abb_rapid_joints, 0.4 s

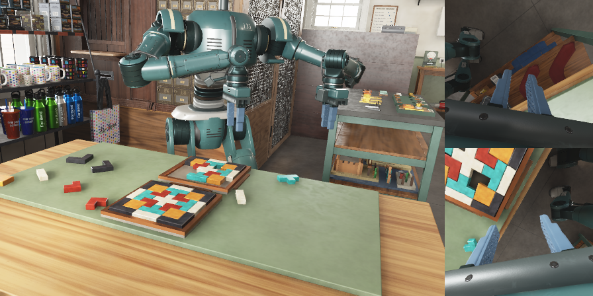R joints 68 29 -73 112 -106 101 -12, 391 -73 143, 0 2 -100, -100 -1 0, 64. L joints 60 51 -60 110 -106 101 -38, 433 239 144, 0 1 -100, 100 0 0, 24. Torso joints 440. Base. Camera 1428 -498 403, -90 34 -29, 34 94 5
T_ROB_R: MoveAbsJ [67.9,28.7,-73.4,111.6,-106.1,101.0,-12.1], vmax, fine, tool0;
T_ROB_R: g_MoveTo 63.8;
T_ROB_L: MoveAbsJ [60.0,51.0,-60.1,109.6,-106.0,101.3,-37.8], vmax, fine, tool0;
T_ROB_L: g_MoveTo 23.8;
Set_torso [439.7];
Set_base [0.0,0.0,0.0];

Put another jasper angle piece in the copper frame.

T_ROB_R: MoveAbsJ [67.9,28.7,-73.4,111.6,-106.1,100.9,-12.1], vmax, fine, tool0;
T_ROB_L: MoveAbsJ [60.0,50.9,-60.2,109.5,-106.0,101.4,-37.8], vmax, fine, tool0;
Set_base [-17.6,-45.7,11.9];
